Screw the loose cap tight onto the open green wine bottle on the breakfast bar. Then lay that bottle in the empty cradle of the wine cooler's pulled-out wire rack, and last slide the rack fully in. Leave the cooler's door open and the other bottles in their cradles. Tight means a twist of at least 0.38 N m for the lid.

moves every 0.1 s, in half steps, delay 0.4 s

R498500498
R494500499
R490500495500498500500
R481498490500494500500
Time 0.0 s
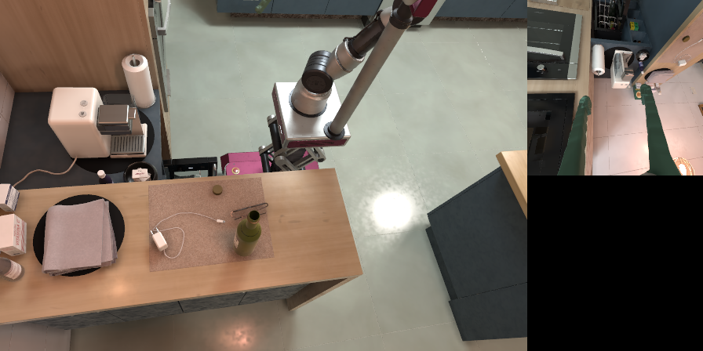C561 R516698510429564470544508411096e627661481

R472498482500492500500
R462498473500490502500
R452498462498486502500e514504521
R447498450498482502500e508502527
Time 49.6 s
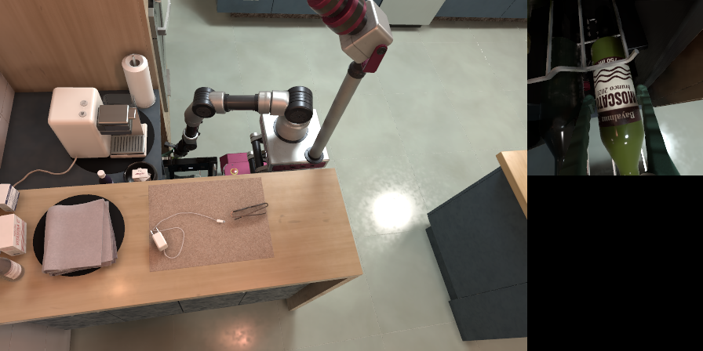C561 R424958492445583492484500599082e485817497

R535456505
R547452506
R559456507498500502500
R569466506498500504500
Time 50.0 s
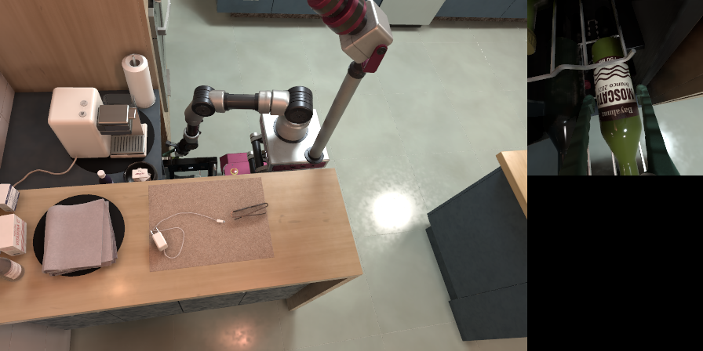C561 R426954493445583492484500599082e484811497

R580478501501500506500
R590490494501500506460
R595500488499500508460
R595506484499500508460
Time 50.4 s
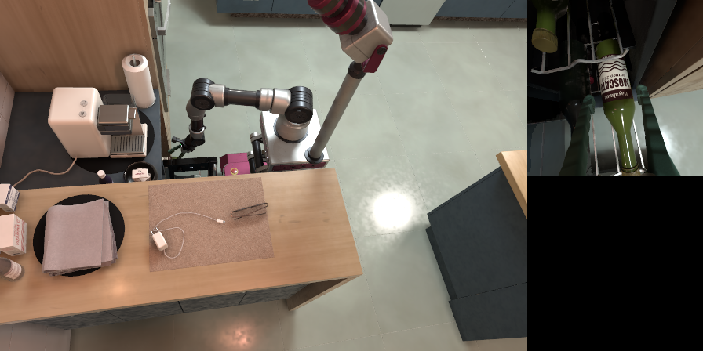C561 R437944494444583491484500599082e484801498

R593514482499500508460
R589522484499500510461
R579530489499500510500
R566536492499500508500
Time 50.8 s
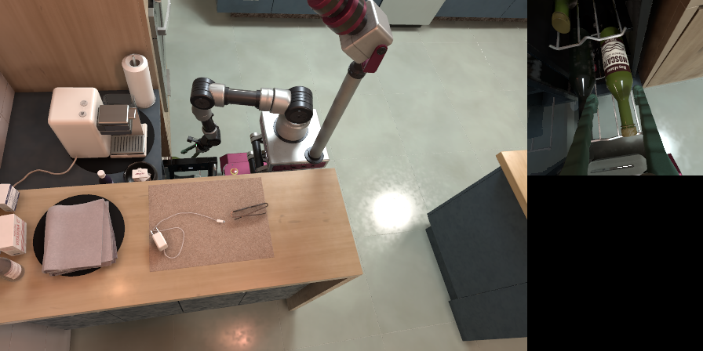C561 R456943492440580491485500599044e484805496

R550540496499500506500
R536544497499500506500
R520538496
R508530497
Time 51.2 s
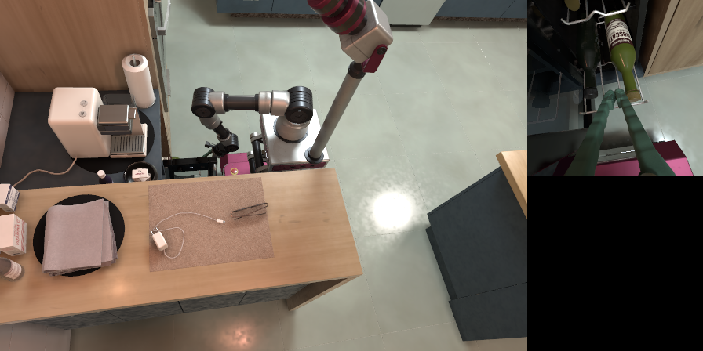C561 R474948489435576490485499599000e485821495

R500520500
R498514500
hold
hold
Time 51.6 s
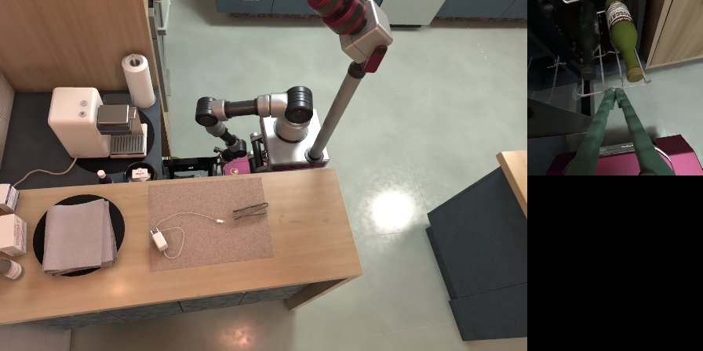C561 R480957488433573490485500599000e488832495

hold
R502500500
hold
R498498500
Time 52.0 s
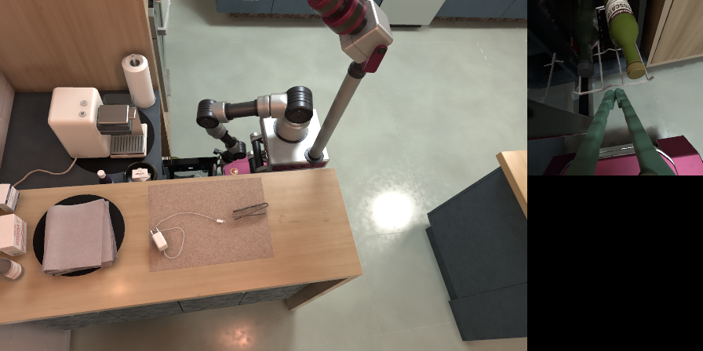C561 R480960488433573490485500599000e489834495

R494498499
R486498497
R478498496
R465498495500500502500
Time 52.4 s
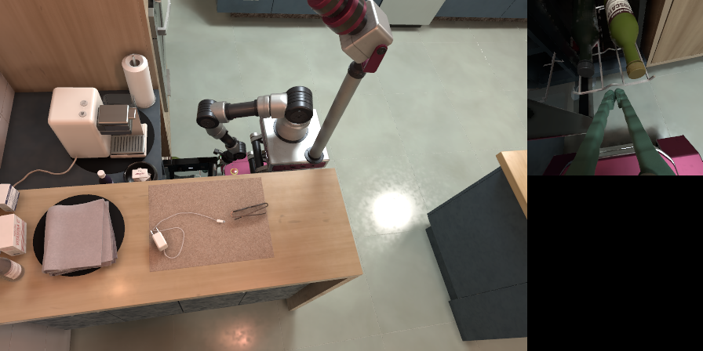C561 R480960488433573490485500599000e489834495

R453498492498500504500
R437498489499500508500
R431498490499500508500
R429498490499500508500
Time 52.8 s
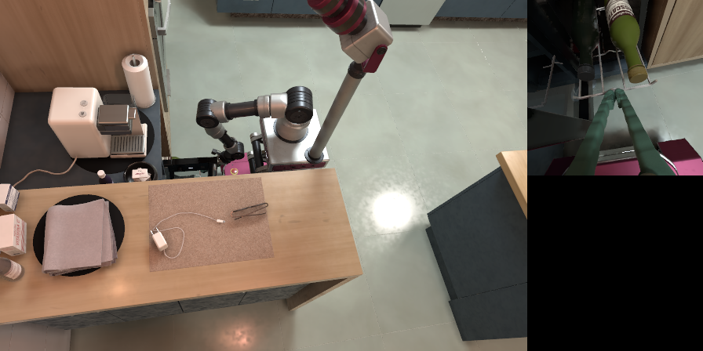C561 R476960487433573490485500599000e488832494

R427498488499500510500
R427496488499500510500
R429496488497500510500
R427496488497500510500
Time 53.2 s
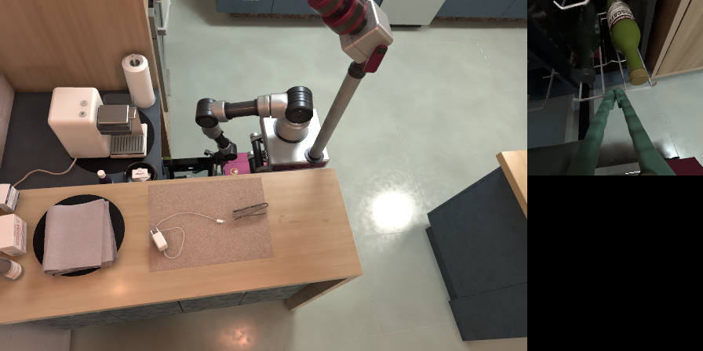C561 R462960485429570489485500599000e488830493

R427498488499500508500
R431498488499500508500
R435498488499500508500
R447496491499500506500
